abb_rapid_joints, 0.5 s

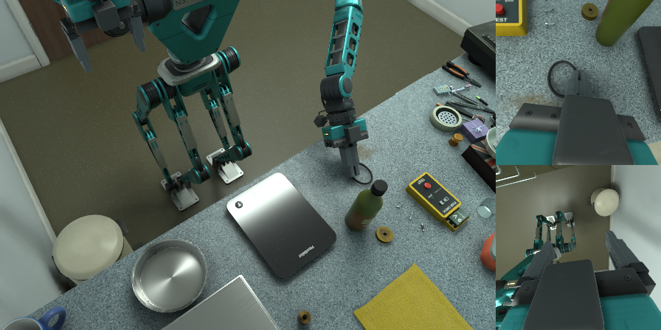R joints -3 139 30 91 -38 106 -157, 340 -321 322, 0 0 -100, 0 -100 0, 94. L joints 105 17 -123 73 -113 34 -116, 688 71 22, 72 -19 -67, -26 -97 0, 3. Torso joints 133. Camera 911 -454 782, -42 35 -84, 58 81 5
T_ROB_R: MoveAbsJ [-2.7,138.6,29.5,90.7,-38.4,106.0,-156.9], vmax, fine, tool0;
T_ROB_R: g_MoveTo 94.0;
T_ROB_L: MoveAbsJ [104.8,17.3,-123.3,73.5,-113.2,33.6,-115.7], vmax, fine, tool0;
T_ROB_L: g_MoveTo 3.3;
Set_torso [132.9];

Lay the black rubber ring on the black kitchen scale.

T_ROB_L: MoveAbsJ [108.1,15.6,-121.0,72.7,-107.3,37.0,-119.8], vmax, fine, tool0;
T_ROB_L: g_MoveTo 0.0;
